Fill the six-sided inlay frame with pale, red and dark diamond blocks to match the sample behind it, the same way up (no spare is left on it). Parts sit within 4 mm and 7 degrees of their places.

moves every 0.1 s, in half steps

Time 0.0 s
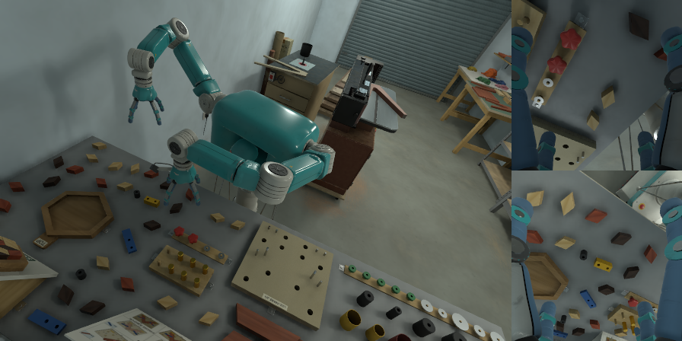C541 R422647474501600500581499441126t500427623i572500623m500572623r428500623e433587545 L472672402500600501419500559126t500573623i573500623m500427623r427500623e539619373

R502498501 L502498501
Ri502500499r498500499
Ri509500496r491500496
Ri512500494r488500494
Ri520500488r480500488
hold
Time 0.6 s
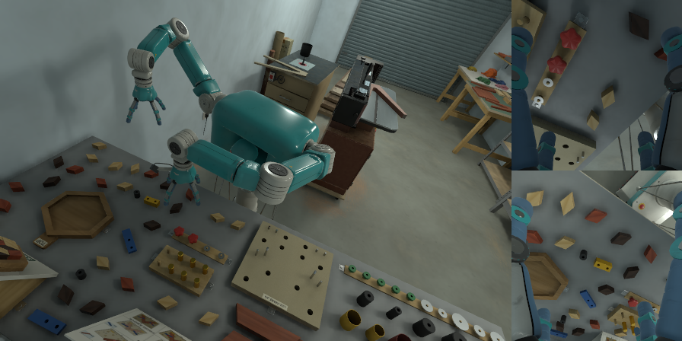C541 R422647474501600500581499441126t500427623i584500618m500572623r416500618e433587545 L472672402500600501419500559126t500573623i573500623m500427623r427500623e539619373

Ri512500491r488500491
Ri506500495r494500495
hold
Rt500501500m500499500
R484508508t500509500m500491500
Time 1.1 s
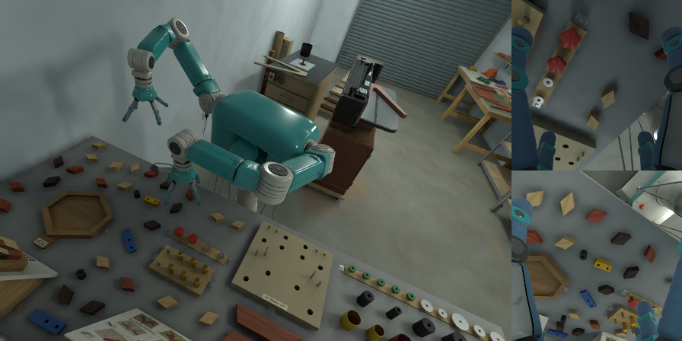C541 R422647474501600500581499441126t500428623i596500609m500572623r404500609e433587545 L472672402500600501419500559126t500573623i573500623m500427623r427500623e539619373

R461524518500502500500t500512500m500488500
R435542528500506500500t500511500m500489500
R415554535499508502500t500508499m500490499
R405560538499510502500t500507500m500490500
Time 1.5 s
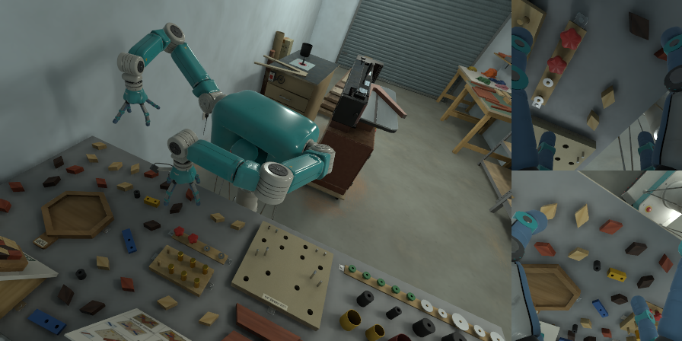C541 R409656479501600500579499439105t500440623i596500609m500559624r404500609e427595548 L472672402500600501419500559126t500573623i573500623m500427623r427500623e539619373

R403562541502510501500m500489500
R404564542502510501500t500506500m500488500
R404564540500510503500t500506500m500489499
R403564541500512503500t500507500m500489495
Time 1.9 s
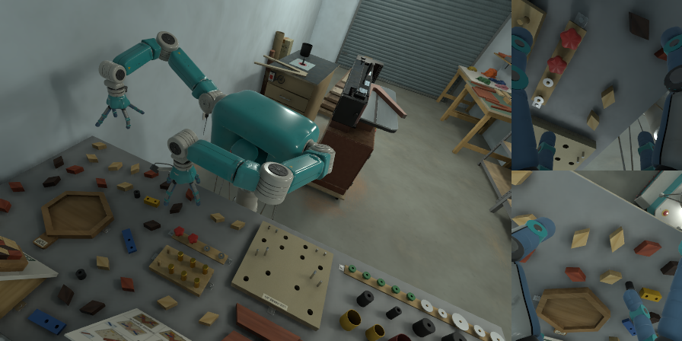C541 R387671487501600500574499433085t500448623i596500609m500546623r404500609e421606550 L472672402500600501419500559126t500573623i573500623m500427623r427500623e539619373

R403564544502512501500t500508500m500488491e456614514
R404564542500512500500t500508499m500487489e465608506
R406562536499510502500t500508497m500488492
R410568539500510503500t500509494m500496495
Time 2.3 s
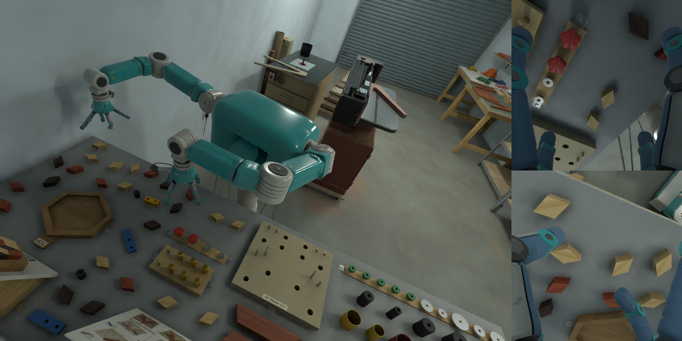C541 R366685496501600500568499427060t500457622i596500609m500531613r404500609e413629551 L472672402500600501419500559126t500573623i573500623m500427623r427500623e539619373

R415576535500508503500t500510492m500496499
R432590529502506501500t500512491
R458602518500504503500t500511495m500496499
R478594509500502503500t500510498i498500502m500484492r502500502
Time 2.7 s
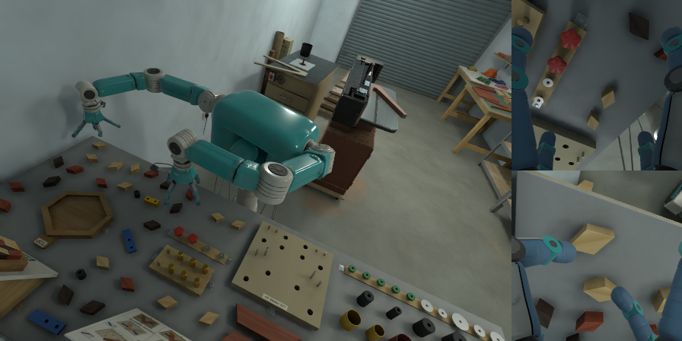C541 R351706501501600500565499424043t500471613i596500609m500527611r404500609e409645545 L471672402500600501419500559126t500573623i573500623m500427623r427500623e539619373

R494572505500502503500t500497501i500500499m500499500r500500499
R499540502t500497498
R502514501t500498498i501500499r499500499
Rt500502498
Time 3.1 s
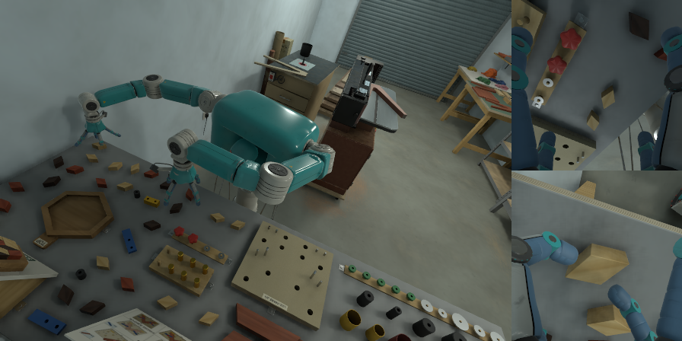C541 R350717502500600500564500423040t500471612i594500611m500525611r406500611e409651544 L472672402500600501419500559126t500573623i573500623m500427623r427500623e539619373

Rt500504498i502500498m500493496r498500498
Rt500510495i499500500m500483489r501500500
Rt500503499i502500498m500499499r498500498
Rt500498501i502500498m500507503r498500498
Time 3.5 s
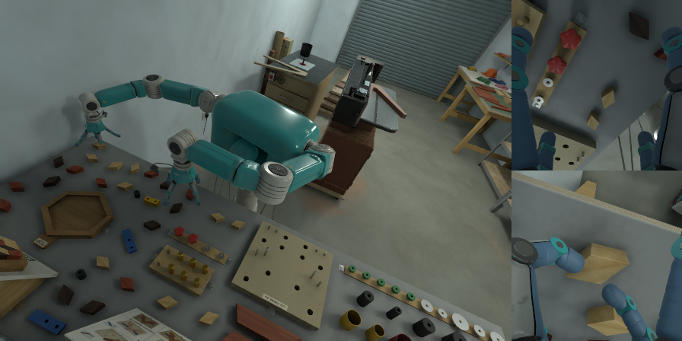C541 R350717501500600500564500423023t500478608i592500613m500515605r408500613e409650544 L472672402500600501419500559126t500573623i573500623m500427623r427500623e539619373

R502494501i505500496r495500496
hold
Ri502500498r498500498
Ri503500498r497500498
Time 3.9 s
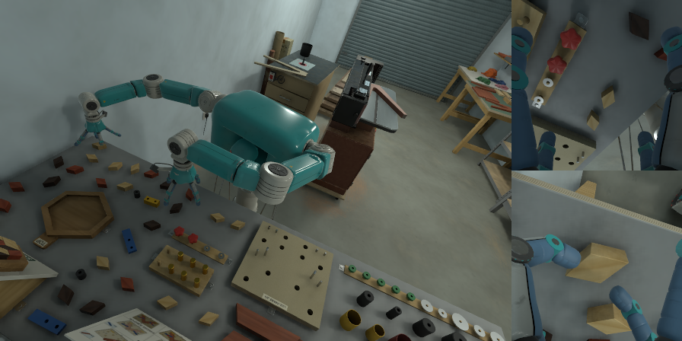C541 R351716502500600500564500423039t500473611i595500610m500526611r405500610e409650544 L472672402500600501419500559126t500573623i573500623m500427623r427500623e539619373

hold
R500500500
R498508493500502500500
R497514488
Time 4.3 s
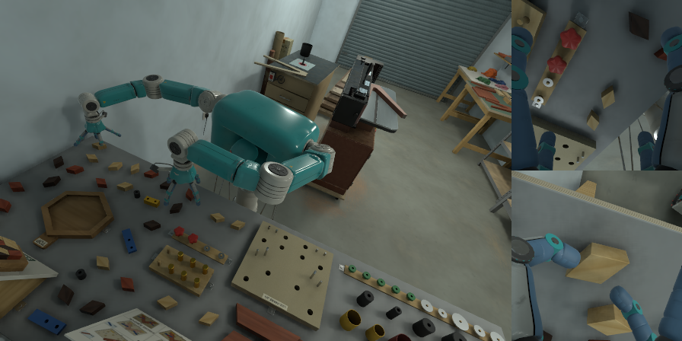C541 R350717501500600500563500423040t500473611i596500609m500526611r404500609e408651543 L472672402500600501419500559126t500573623i573500623m500427623r427500623e539619373

R499508492500502500500
hold
hold
hold
hold
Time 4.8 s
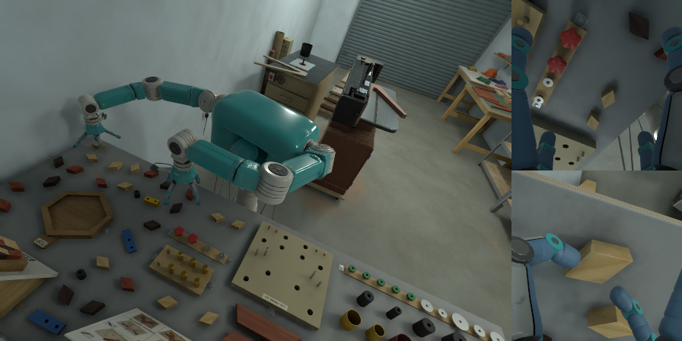C541 R350719500500600500563500422040t500473611i596500608m500526611r404500608e408652542 L472672402500600501419500559126t500573623i573500623m500427623r427500623e539619373

R500498503
hold
R500498503
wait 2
R502500501t500501500
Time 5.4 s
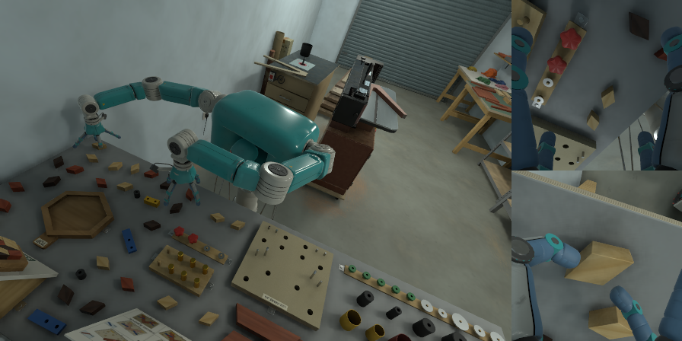C541 R350719500500600500563500422040t500473611i596500608m500526611r404500608e408652542 L472672402500600501419500559126t500573623i573500623m500427623r427500623e539619373

R503506500t500506500m500496500
R501512498
R500510500m500496500
Rt500503500m500496500
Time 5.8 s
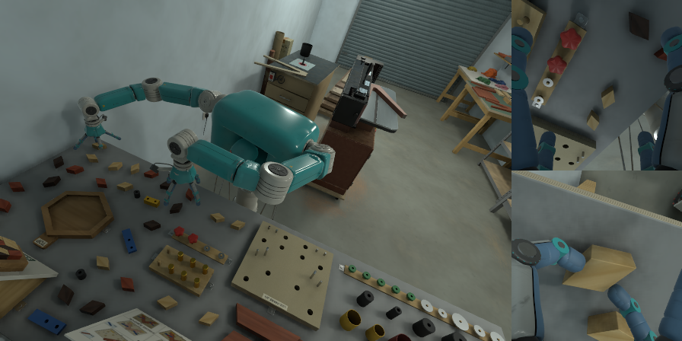C541 R350721500500600500563500422031t500478611i596500608m500523611r404500608e408654541 L472672402500600501419500559126t500573623i573500623m500427623r427500623e539619373

Rt500503500m500496500
Rt500498500m500500501
Rt500502498i498500502m500494497r502500502
R502494501t500506495i495500504m500488492r505500504
R502472501t500510493m500484489
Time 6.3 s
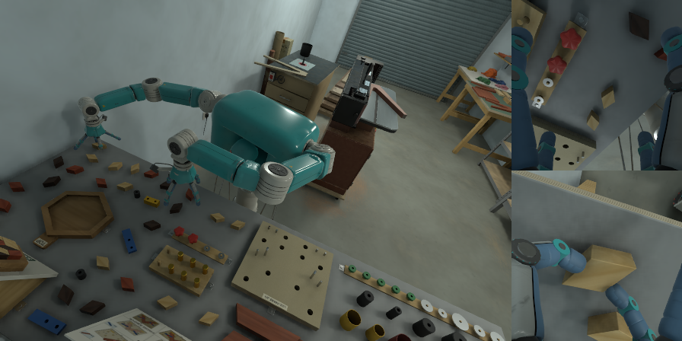C541 R350721500500600500563500422027t500479610i595500610m500520610r405500610e408653541 L472672402500600501419500559126t500573623i573500623m500427623r427500623e539619373

R502446497t500509495i495500504m500487492r505500504
R508424473500504500500t500511494i495500504m500485491r505500504
R516418447498510499500i495500504r505500504
R522440419498514499500i494500504m500484491r506500504
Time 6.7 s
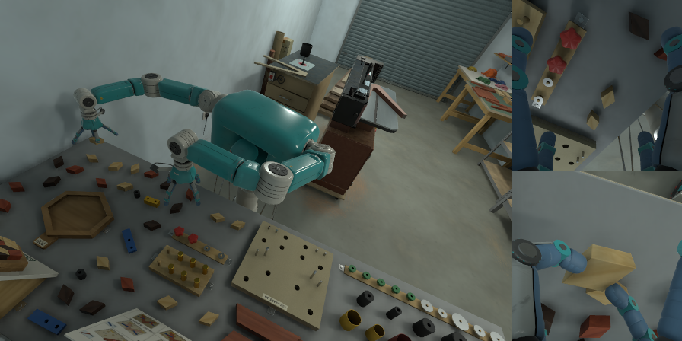C541 R352707494500600500560500420027t500480611i589500614m500520610r411500614e407647541 L472672402500600501419500559126t500573623i573500623m500427623r427500623e539619373

R528470398500518500500i494500504r506500504
R531490388500522500500i494500504r506500504
R532496386500524500500i494500503r506500503
R532498386500524500500i495500503r505500503
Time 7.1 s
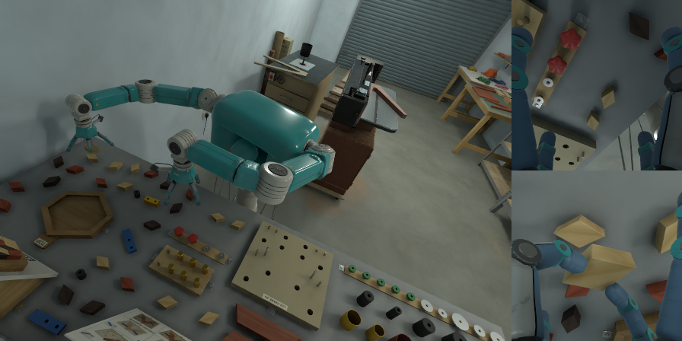C541 R358703470500600500547500412027t500480611i582500619m500520611r418500619e403651527 L471672402500600501419500559126t500573623i573500623m500427623r427500623e539619373

R532498386498524499500
R532498386498526499500i496500502m500484489r504500502
R531498388500526500500
R531498388499524502500
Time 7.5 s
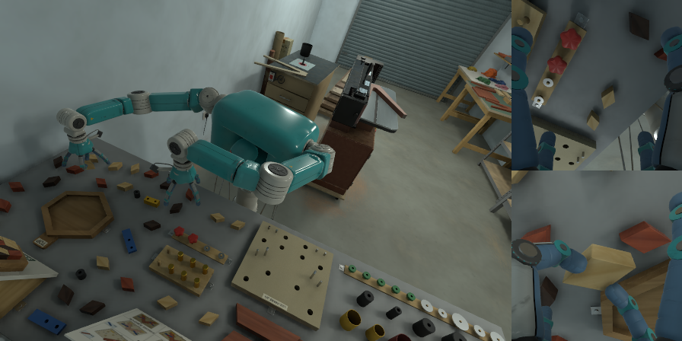C541 R365703444500600500529500404027t500480611i578500621m500520611r422500621e403655506 L471672402500600501419500559126t500573623i573500623m500427623r427500623e539619373

R533498389499522502500
R533504389500520500500
R529510396500516500500
R520522427499512502500
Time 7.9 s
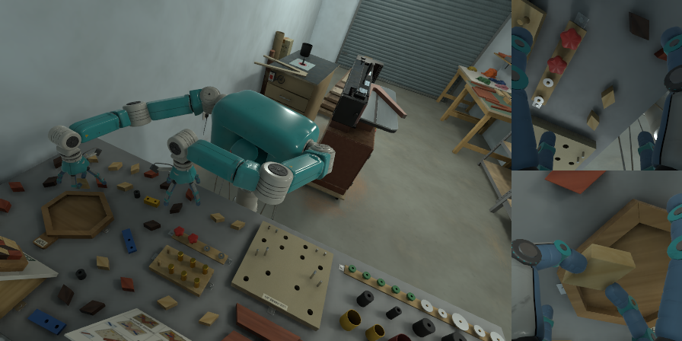C541 R372704420500600500514500401027t500480611i577500621m500520611r423500621e408655483 L472672402500600501419500559126t500573623i573500623m500427623r427500623e539619373

R512530461
R504522488
L500496503
R502498501
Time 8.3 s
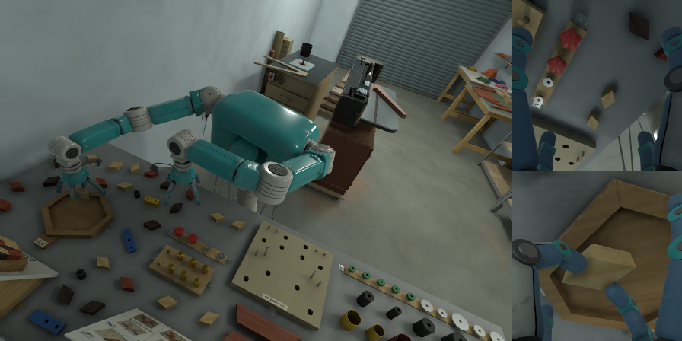C541 R373709415500600500512500401027t500480611i577500621m500520611r423500621e410656478 L471672402500600501419500559126t500573623i573500623m500427623r427500623e539619373

R502496501500502500500
hold
hold
R502498501
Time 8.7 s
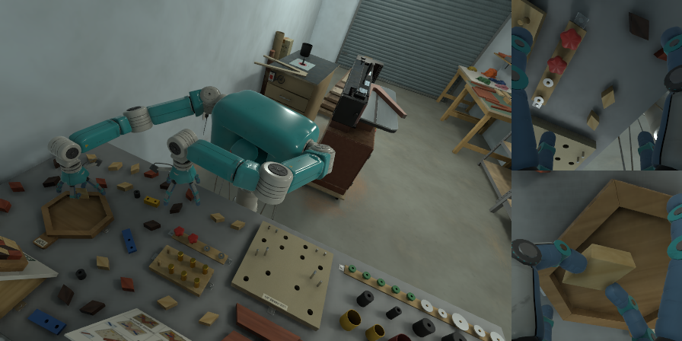C541 R374709415500600500511500401027t500480611i577500621m500520611r423500621e410656478 L471672402500600501419500559126t500573623i573500623m500427623r427500623e539619373

R502502501500498500500
R502506501
R502508501
R500508500
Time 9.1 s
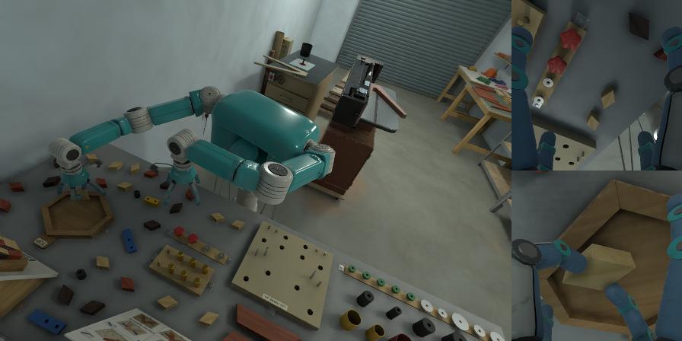C541 R374711415500600500512500401027t500480611i577500621m500520611r423500621e411657477 L471672402500600501419500559126t500573623i573500623m500427623r427500623e539619373

R500508500500498500500
R500508500
R500508503
R500508503
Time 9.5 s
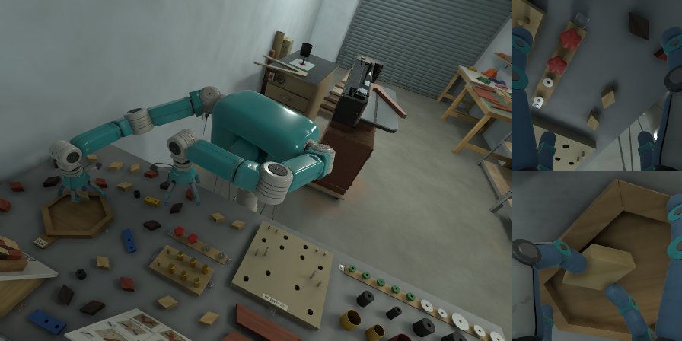C541 R373714415500600500513500401027t500480611i577500621m500520611r423500621e411658477 L471672402500600501419500559126t500573623i573500623m500427623r427500623e539619373

R502508501
R502508501
R502508504
R502504504
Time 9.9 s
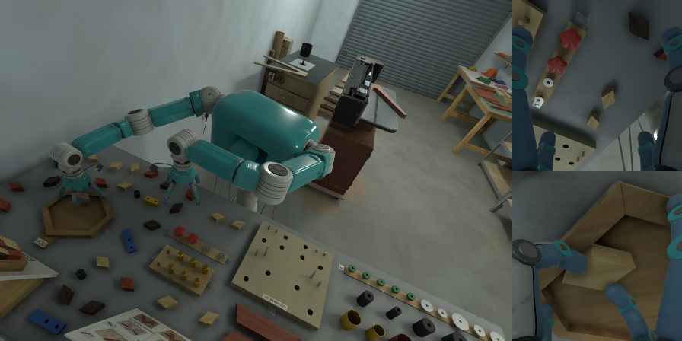C541 R373716415500600500513500401027t500480611i577500621m500520611r423500621e412659477 L471672402500600501419500559126t500573623i573500623m500427623r427500623e539619373

R500500503
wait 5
R502496501
hold
R502496501
hold
hold
Rt500508496i499500500m500488493r501500500 L516476492
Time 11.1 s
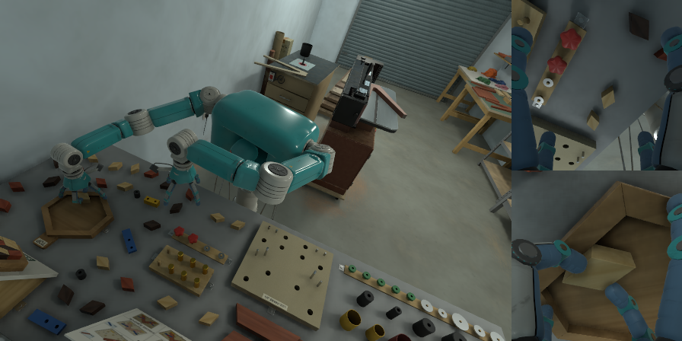C541 R373716415500600500513500401027t500480611i577500621m500520611r423500621e412659477 L471672402500600501419500559126t500573623i573500623m500427623r427500623e539619373

R502498501t500502499m500496498 L536458480
Rt500499500i501500500m500501500r499500500 L565464462
Rt500497500i501500500m500503500r499500500 L590480448
Rt500496500m500504500 L602490440
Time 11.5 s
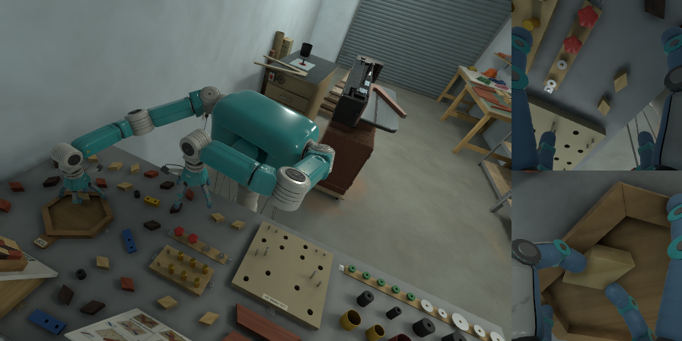C541 R373716415500600500513500401028t500479611i577500621m500521611r423500621e412659477 L484666394500600501419499559126t500573623i573500623m500427623r427500623e551616365

R502494501t500494500i506500497m500506500r494500497 L603496438
R502480501t500496500i511500493r489500493 L602498440
R508464503500496500500i514500491r486500491 L602498440
R534446508498488499500i513500491r487500491e485502536 L602496440
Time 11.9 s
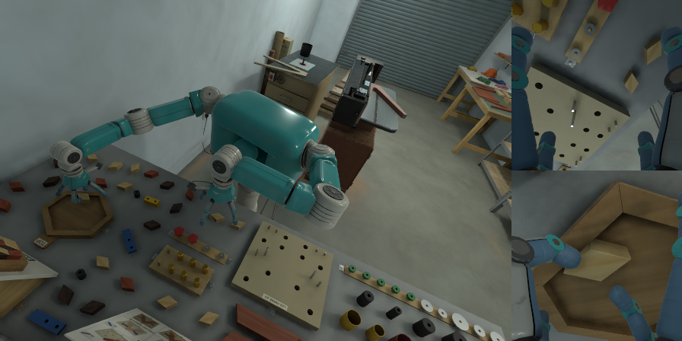C541 R374713415500600500514500401039t500474611i586500617m500526611r414500617e411658478 L507666380499600501419499559126t500573623i573500623m500427623r427500623e575617355

R567438518500480500500i509500493r491500493 L602498440498500499500
R595454525500472500500i506500495r494500495 L601498441
R614478529500464500500 L601496441
R621492530500456500500 L600496438
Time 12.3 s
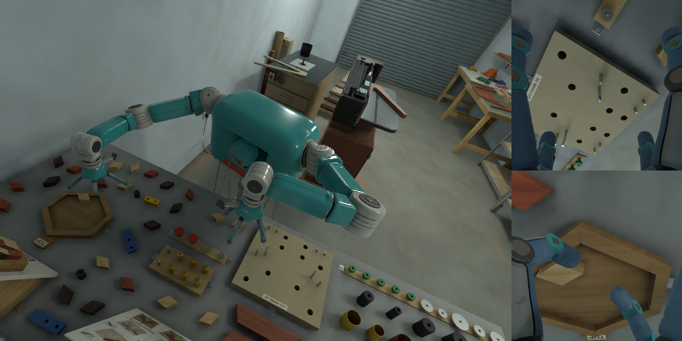C541 R393704420499600500534500406040t500473611i595500610m500526611r405500610e407661491 L529666366499600500419500559126t500573623i573500623m500427623r427500623e601618353

R621498530501452498500 L595498442e601496522
R622498531501450498500i501500499r499500499e495506529 L577498456
R622500531501450498500e495498519 L553498470
R621498530501448498500e498494506 L527496485
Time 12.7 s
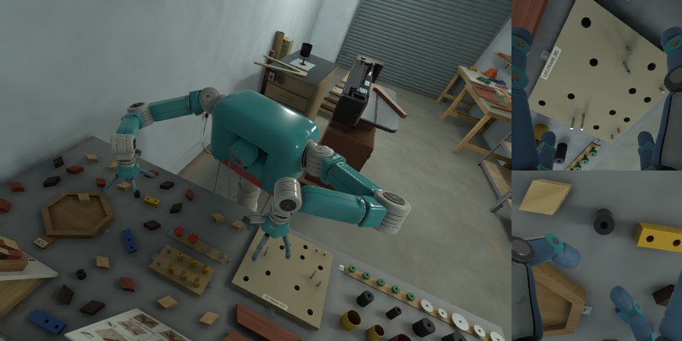C541 R419703427499600499566500425040t500473611i596500609m500526611r404500609e406663497 L546666356500600500419500559126t500573623i573500623m500427623r427500623e618617358

R621500530501448498500e499488492
R622498528501450498500e502496481
R621500530501452498500e506498469
R622500528501454498500e507494458
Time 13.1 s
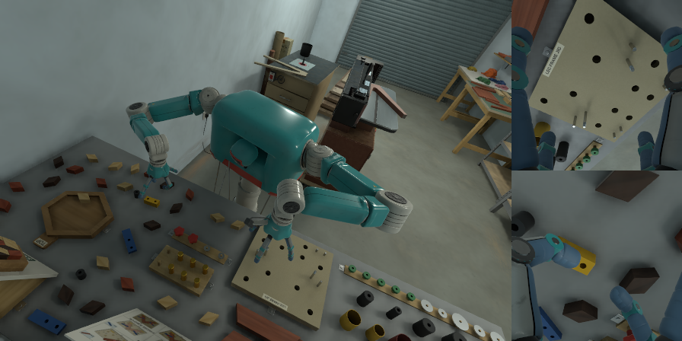C541 R446703434499600500589501455040t500473611i596500608m500526611r404500608e406662494 L546666355500600500419500559126t500573623i573500623m500427623r427500623e619617358

R621506530501458498500 L502498501
R610526527501464498500
R595546525501470498500
R558556517501482498500
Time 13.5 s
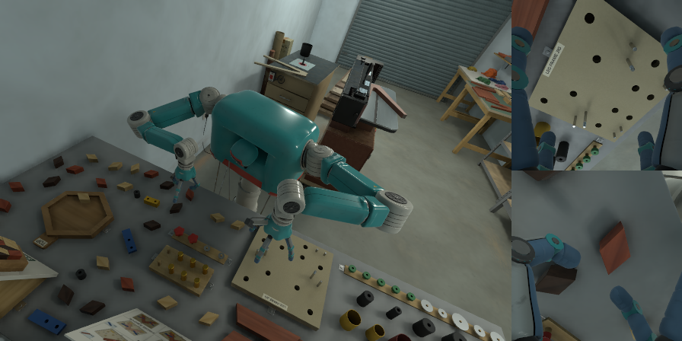C541 R470709440500600500598500481040t500473611i596500608m500526611r404500608e412668483 L547666355500600500419500559126t500573623i573500623m500427623r427500623e619617358

R522552507500492500500
R506530502
R502508501
hold
